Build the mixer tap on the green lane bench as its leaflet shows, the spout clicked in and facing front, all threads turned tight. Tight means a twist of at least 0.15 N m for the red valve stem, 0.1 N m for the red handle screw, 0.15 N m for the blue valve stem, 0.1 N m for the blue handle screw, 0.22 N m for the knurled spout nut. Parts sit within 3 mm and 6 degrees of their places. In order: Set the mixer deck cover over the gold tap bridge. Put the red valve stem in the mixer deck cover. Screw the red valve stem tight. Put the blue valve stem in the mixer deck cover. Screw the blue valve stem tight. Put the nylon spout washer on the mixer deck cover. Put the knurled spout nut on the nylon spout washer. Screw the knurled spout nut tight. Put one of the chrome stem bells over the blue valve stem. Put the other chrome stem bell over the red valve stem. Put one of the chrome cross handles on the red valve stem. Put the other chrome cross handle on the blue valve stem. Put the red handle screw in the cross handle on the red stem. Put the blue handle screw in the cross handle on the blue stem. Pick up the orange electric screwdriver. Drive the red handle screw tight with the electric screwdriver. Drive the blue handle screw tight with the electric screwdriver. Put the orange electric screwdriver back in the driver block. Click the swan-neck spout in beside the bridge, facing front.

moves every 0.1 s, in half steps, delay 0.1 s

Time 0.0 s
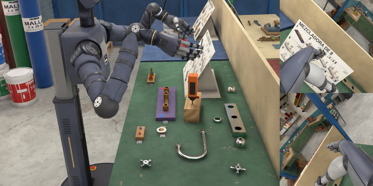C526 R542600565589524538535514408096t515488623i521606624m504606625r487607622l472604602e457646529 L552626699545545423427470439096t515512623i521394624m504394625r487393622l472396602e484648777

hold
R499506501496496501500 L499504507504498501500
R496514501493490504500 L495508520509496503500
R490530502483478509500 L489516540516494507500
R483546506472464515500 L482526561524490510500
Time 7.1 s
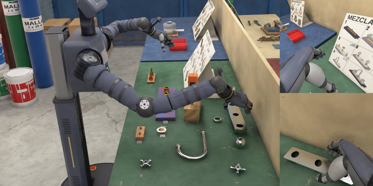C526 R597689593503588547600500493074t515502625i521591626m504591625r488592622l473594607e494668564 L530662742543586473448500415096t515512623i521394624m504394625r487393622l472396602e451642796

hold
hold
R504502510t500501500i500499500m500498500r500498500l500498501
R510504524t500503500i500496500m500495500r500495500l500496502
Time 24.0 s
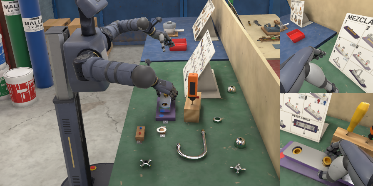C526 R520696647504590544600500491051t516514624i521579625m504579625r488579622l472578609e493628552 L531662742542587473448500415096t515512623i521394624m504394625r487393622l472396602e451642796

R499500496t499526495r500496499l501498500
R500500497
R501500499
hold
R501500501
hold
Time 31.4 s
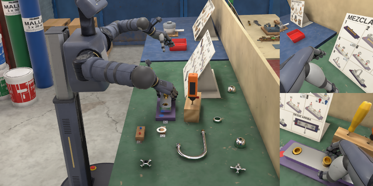C526 R520697647503590544600500493051t515513625i521578625m504579625r487578621l473577609e492628551 L530662742543586473448500415096t515512623i521394624m504394625r487393622l472396602e451642796

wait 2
R500500500
R500494500
R500490500e499488496
R500488500e499486499
Re500490500
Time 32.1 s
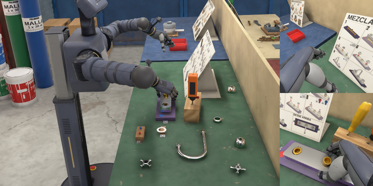C526 R520696647503590544600500493051t515513625i521578625m504579625r487578621l472577609e492628551 L531662742542587473447500415096t515512623i521394624m504394625r487393622l472396602e451642796

hold
hold
hold
R499498499503498500500
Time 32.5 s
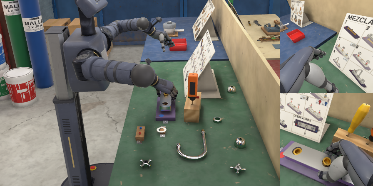C526 R520695647503590544600500493051t515513625i521578625m504579625r487578621l472577609e492626551 L531662742543586473448500415096t515512623i521394624m504394625r487393622l472396602e451641796

R500498497504498499500
R501500499
R500504500
R500506500
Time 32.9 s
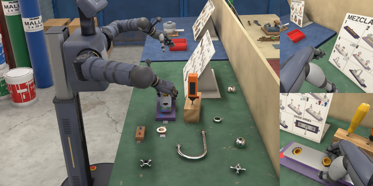C526 R520696647503589546600500494051t515513625i521578625m504579625r487578621l472577609e491627550 L530662742543586473447500415096t515512623i521394624m504394625r487393622l472396602e451641796

R500508500
R500508500t500524496m500494499
R499506499
R499502499
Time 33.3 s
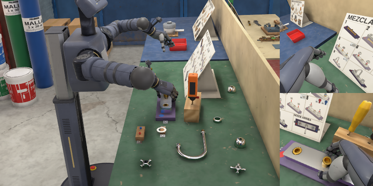C526 R520697647503589546600500494051t515513625i521578625m504579625r487578621l472577609e492629550 L531662742543586473448500415096t515512623i521394624m504394625r487393622l472396602e451641796

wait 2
R500500500t500512499i500493499m500497499r500499500l500499500
Rt500499500i500499500m500499500r500499500l501500500
Rt500499500i500502500m500502500r500502500l500502500
Rt500498500i500503500m500503500r500503500l500503500
Rt500497500i500504500m500504500r500505500l499504500
Rt500493500i500508500m500508500r500508500l500510500
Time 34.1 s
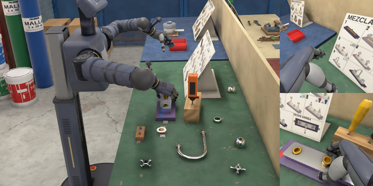C526 R520698647503589546600500494055t515510625i521580625m504580625r487580621l473579609e492629550 L530662742543586473447500415096t515512623i521394624m504394625r487393622l472396602e451641796

Ri500508500m500508500r500508500l500510500
Rt500496500r500506500l501506500
Rt500499500
Rl500501500
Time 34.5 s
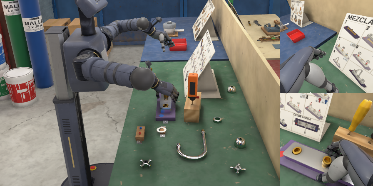C526 R520698647503589546600500494070t515504625i521589625m504589625r487589621l473590609e492629550 L530662742543586473448500415096t515512623i521394624m504394625r487393622l472396602e451641796

R499494499t500501500l499502500
R499484499
R498470487
R498456473501502501500e468466469
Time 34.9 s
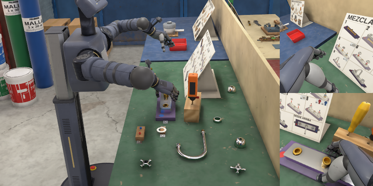C526 R520696647503589546600500494070t515504625i521589625m504589625r487589621l473590609e491628550 L531662742543586473448500415096t515512623i521394624m504394625r487393622l472396602e451641796

R496450446503506500500e444462451
R493452418501508499500
R490456393500512500500
R488462377501514501500
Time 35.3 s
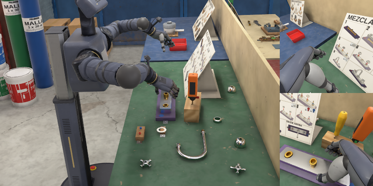C526 R519685633506588547599499489070t515504625i521589625m504589625r487589621l473590609e479622539 L531662742543586473447499415096t515512623i521394624m504394625r487393622l472396602e451641796

R491464369501516501500
R488464366500516500500
R486464369501518499500
R486466369501518499500
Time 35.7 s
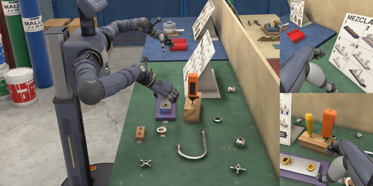C526 R516677605511588547597500477070t515504625i521589625m504589625r487589621l473590609e445628523 L530662742543586473447499415096t515512623i521394624m504394625r487393622l472396602e451641796

R487466367501518499500e364580502
R488466366501518501500e390576513
R488468369501516501500e417564520
R488474374500514500500e435548521
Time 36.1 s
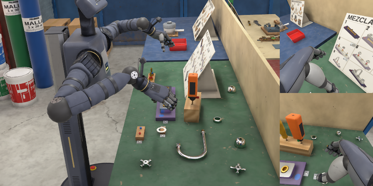C526 R513670577518587547593500464070t515504625i521589625m504589625r487589621l473590609e416644522 L530662742543586473447500415096t515512623i521394624m504394625r487393622l472396602e451642796

R490480387500512500500e455534518
R493486404500510500500e473522513
R495494428500508500500e483514509
R495498453e489508506
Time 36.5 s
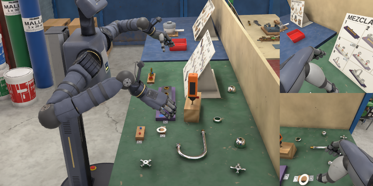C526 R511666554522586546590500457070t515504625i521589625m504589625r487589621l473590609e405653526 L530662742543586473447500415096t515512623i521394624m504394625r487393622l472396602e451641796

R497500475e494504503
hold
R501500499
hold
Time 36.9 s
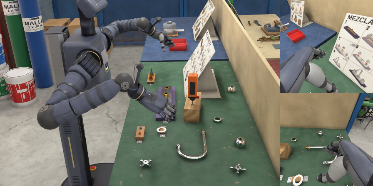C526 R511666549523586545590500456070t515504625i521589625m504589625r487589621l473590609e403654527 L530662742543586473447500415096t515512623i521394624m504394625r487393622l472396602e451642796

hold
B496500500
B484500500
B470500500
L489494500501500499500 B465500500
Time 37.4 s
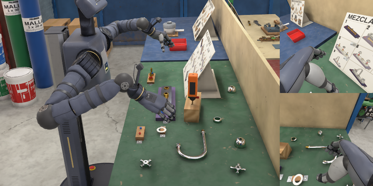C526 R509666549522586545590500456070t515504625i521589625m504589625r487589621l473590609e400654527 L529663742542587473447499415096t515512623i521394624m504394625r487393622l472396602e448642796

L489494500 B472500500
B487500499
B498500488
B502500470
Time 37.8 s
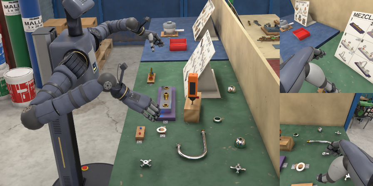C526 R495665550523586545590499455070t515504625i521589625m504589625r487589621l473590609e389654528 L515661742543586474447501415096t515512623i521394624m504394625r487393622l472396602e437642797

R501502499 L504502499 B501500453
R489498494 B500500444
R490498496 L493494496 B499500443
L501500499 B500500450
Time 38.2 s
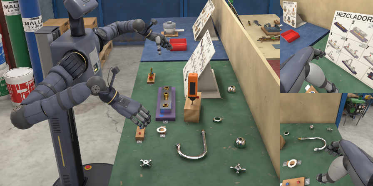C526 R483666539528586542584500445070t515504625i521589625m504589625r487589621l473590609e373654530 L526662728539587469438500422096t515512623i521394624m504394625r487393622l472396602e454642791

B500500465
L503502503 B500500485
R501498504 L496500504
L496498504
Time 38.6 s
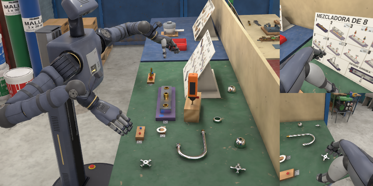C526 R469666530532586539577500436070t515504625i521589625m504589625r487589621l473590609e359654534 L533662713535587465429500429096t515512623i521394624m504394625r487393622l472396602e468642784

hold
hold
hold
hold
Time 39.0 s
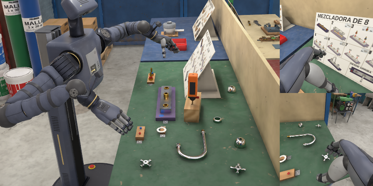C526 R470666531532586539577500437070t515504625i521589625m504589625r487589621l473590609e360654533 L532662714536587465430500429096t515512623i521394624m504394625r487393622l472396602e467642785

hold
hold
Li501500500r500508501l500501501
Li502500500m501500500r500538496l502520507
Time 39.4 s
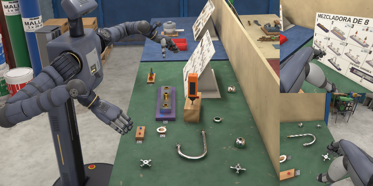C526 R470666531532586539577500437070t515504625i521589625m504589625r487589621l473590609e360654533 L532662714536587465430500429096t515512623i521394624m504394625r487393622l472396602e467642785

Li502500500m502500500r502563471l505552498
Lr502554450l507563471
Lr502527451l505541452
Lr501505473
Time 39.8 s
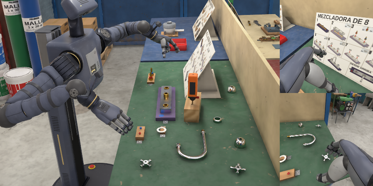C526 R470666531532586539577500437070t515504625i521589625m504589625r487589621l473590609e360654533 L532662714536587465430500429096t515512623i523394624m506394625r489459584l478458589e467642785

Ll500500485
Lr500499497l501500498
L496500501500504500500t500492501i501511501m500508500l500500497
L492502506500512500500t500488501i501515501m500512500
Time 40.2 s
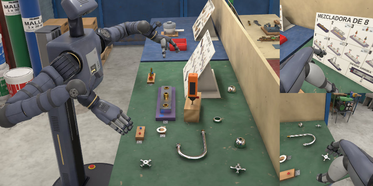C526 R470666531532586539577500437070t515504625i521589625m504589625r487589621l473590609e360654533 L532662714535587465429500429096t515512623i523395624m506394625r490460567l479462563e467642785

L485504510501526501500t500488501i500513500m500512500
L475506514503540503500t500488500i500511500m500512500e391388528
L466506517503552503500t500487500i500512500m500512500l501500500e373382516
L461506520503562503500t500487500i500513500m500512500e370398502
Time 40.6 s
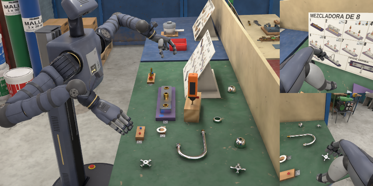C526 R470666531532586539577500437070t515504625i521589625m504589625r487589621l473590609e360654533 L528663716525588460415500447070t515496624i524413625m506410625r490459566l478461560e453627790

L462506522503568503500t500488500i500510500m500512500
L469504520503564500500t500491500i500505500m500505500
L476502519501556499500t500497500i500503500m500505500e453486494
L478504517501556499500t500498500i500501500m500504500e473532507
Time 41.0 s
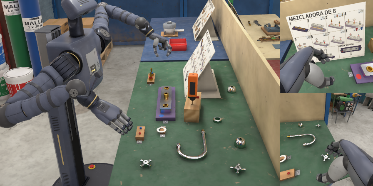C526 R470666531532586539577500437070t515504625i521589625m504589625r487589621l473590609e360654533 L519665720504589455400500491044t515483624i524425625m506422625r490459566l479461560e431610789

L475506514503560500500t500498500i500503500m500503500e489566517
L470506513504566499500t500499500i500501500e506566514
L469506512506572497500t500499500i500499500
L465508513506574497500i500499500
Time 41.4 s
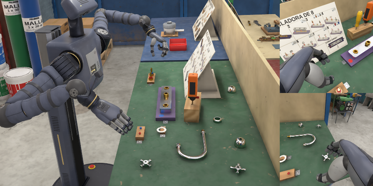C526 R470666531532586539577500437070t515504625i521589625m504589625r487589621l473590609e360654533 L513666724485590460406500535040t515481624i524427625m506425625r490459566l479461560e428620791

L461510515504574499500
L458508518503572497500
L455508520503566497500
L458510518503554497500
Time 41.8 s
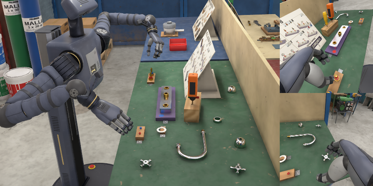C526 R470666531532586539577500437070t515504625i521589625m504589625r487589621l473590609e360654533 L504668728470592475437501578041t515481624i524426625m506425625r490459566l479461560e433626792

L468508513503536497500
L480504509503522500500
hold
L499502501
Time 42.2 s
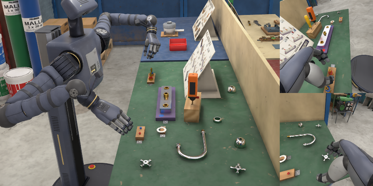C526 R470666531532586539577500437070t515504625i521589625m504589625r487589621l473590609e360654533 L498669731466593484458500591041t515481624i524426625m506425625r490459566l479461560e434627792

hold
hold
L501506496501506496500
L506514491504512490500
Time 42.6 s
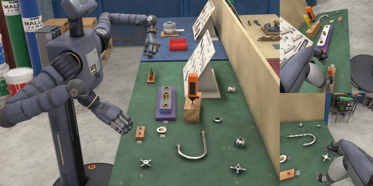C526 R470666531532586539577500437070t515504625i521589625m504589625r487589621l473590609e360654533 L498669731466593484458500591041t515481624i524426625m506425625r490459566l479461560e435627792

L511524486505522483500
L515534481505532477500
L517544477507540470500
L518552476507544467500
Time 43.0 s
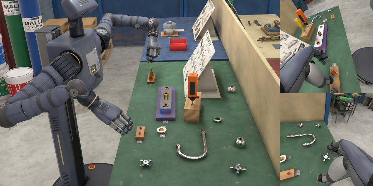C526 R470666531532586539577500437070t515504625i521589625m504589625r487589621l473590609e360654533 L501676728477597493477501597041t515481624i524426625m506425625r490459566l479461560e439628792

L515550479504542470500
L514544483502534475500
L508532489501522482500
L504522493500514489500
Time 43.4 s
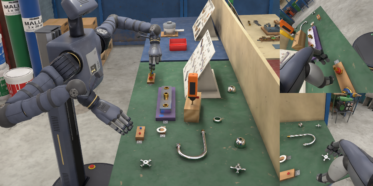C526 R470666531532586539577500437070t515504625i521589625m504589625r487589621l473590609e360654533 L505686724497600500505500600041t515481624i524426625m506425625r490459566l479461560e446630792

L503510497
L501504499
hold
hold
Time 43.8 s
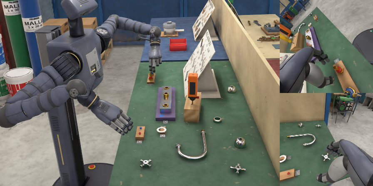C526 R470666531532586539577500437070t515504625i521589625m504589625r487589621l473590609e360654533 L505688723500600500509500600041t515481624i524426625m506425625r490459566l479461560e447631792

L496504501
L493512502
L490524502500498500500
L487534502
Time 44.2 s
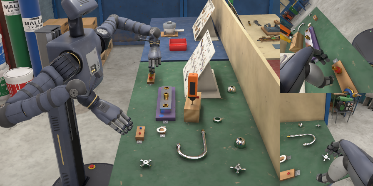C526 R470666531532586539577500437070t515504625i521589625m504589625r487589621l473590609e360654533 L504690723500600500509500600041t515481624i524426625m506425625r490459566l479461560e447631792

L485542504500498500500
L485546504500496500500
L487540502
L492528500
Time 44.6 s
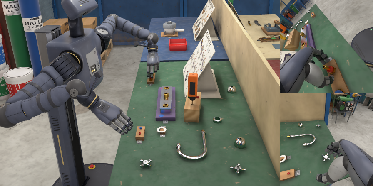C526 R470666531532586539577500437070t515504625i521589625m504589625r487589621l473590609e360654533 L501699724500600500506500600041t515481624i524426625m506425625r490459566l479461560e445630792

L497518500
L500510500
L500504500
hold
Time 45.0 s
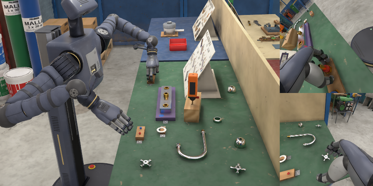C526 R470666531532586539577500437070t515504625i521589625m504589625r487589621l473590609e360654533 L501703724500600500506500600041t515481624i524426625m506425625r490459566l479461560e445630792

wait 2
L500500503t500496500i500504500m500504500
Lt500495500i500505500m500505500
Lt500495500i500505500m500505500
Lt500495500i500505500m500505500
Lt500496500i500505500m500505500
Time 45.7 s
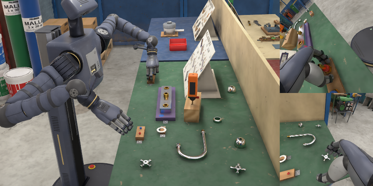C526 R470666531532586539577500437070t515504625i521589625m504589625r487589621l473590609e360654533 L500703724500600500506500600032t515477624i524430625m506430625r490459566l479461560e445630792

Lt500496500i500505500m501505500
Lt500495500i500505500m500499500
L500500500t500495500i500505500
Lt500495500i500506500
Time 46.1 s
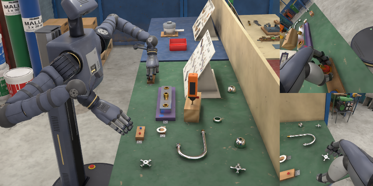C526 R470666531532586539577500437070t515504625i521589625m504589625r487589621l473590609e360654533 L501703724500600500506500600023t515472625i524436626m506433626r490459566l479461560e445630792

Lt500495500i500506500
Lt500499500i500507500
Lt500495499i499503499m500503499
Lt501489496i498505497m500506498r500500498l500500498
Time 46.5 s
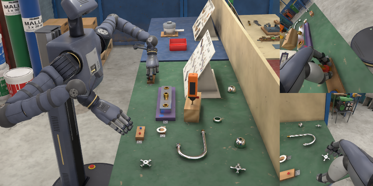C526 R470666531532586539577500437070t515504625i521589625m504589625r487589621l473590609e360654533 L500702724500600500506500600018t515469625i525441626m506431626r490459566l479461560e445630792

Lt502482494i498507496m500508497r500500497l501500497
Li498508497
L500492500i498509497m500508497r500500497l501499497
L500484500t501485495r500500497
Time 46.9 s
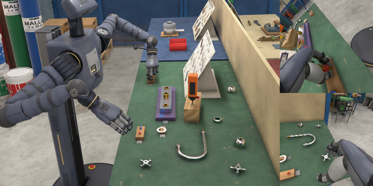C526 R470666531532586539577500437070t515504625i521589625m504589625r487589621l473590609e360654533 L500703724500600500506500600014t516466624i524441625m506433625r490460563l479461557e445630792

L500474500l500500498
L500468500r500500497l500500498
L500470500
L500478500r500499497l500499498
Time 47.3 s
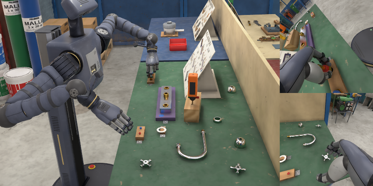C526 R470666531532586539577500437070t515504625i521589625m504589625r487589621l473590609e360654533 L500698724500600500506500600014t515466624i524442625m506433625r490460560l479460555e444629792

hold
hold
Lr500499498l500499498
hold
L501498499500498500500
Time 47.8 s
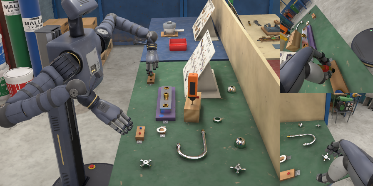C526 R470666531532586539577500437070t515504625i521589625m504589625r487589621l473590609e360654533 L500695724500600500506500600014t515466624i524442625m506433625r490459557l478459552e443629792

L507498496500492500500
L515498490500482500500
L528496483500468500500
L539494477501454499500e510508498
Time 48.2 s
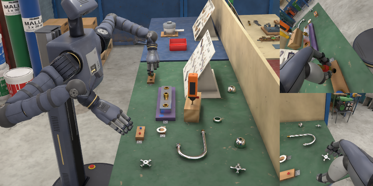C526 R470666531532586539577500437070t515504625i521589625m504589625r487589621l473590609e360654533 L502695723500600500500500600014t515466624i524442625m506433625r490458556l478459551e443629792

L551494471501440499500e516512498
L556494468500432500500
L556494465500432500500
L552494464500432500500
